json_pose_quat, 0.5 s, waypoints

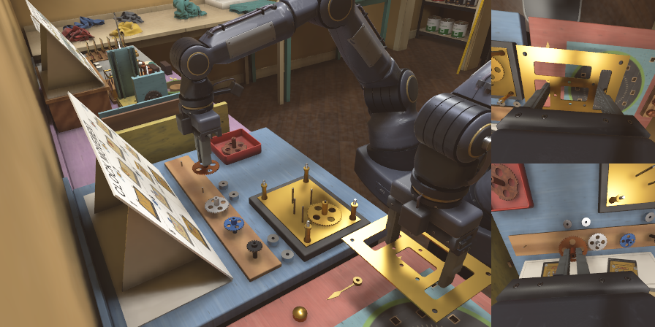R 596 -227 111, 0 0 -100, -2 100 0, 11. L 431 208 105, 0 0 -100, -1 100 0, 88. Base. Camera 836 442 553, -38 -74 -55, -87 48 -5
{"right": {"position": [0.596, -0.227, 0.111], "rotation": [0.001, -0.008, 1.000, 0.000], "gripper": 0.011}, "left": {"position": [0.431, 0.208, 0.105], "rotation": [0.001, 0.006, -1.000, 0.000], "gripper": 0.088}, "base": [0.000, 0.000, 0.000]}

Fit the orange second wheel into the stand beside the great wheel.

{"right": {"position": [0.460, -0.086, 0.112], "rotation": [0.000, -0.008, 1.000, 0.000], "gripper": 0.000}, "left": {"position": [0.431, 0.209, 0.106], "gripper": 0.078}, "base": [0.000, 0.000, -0.001]}
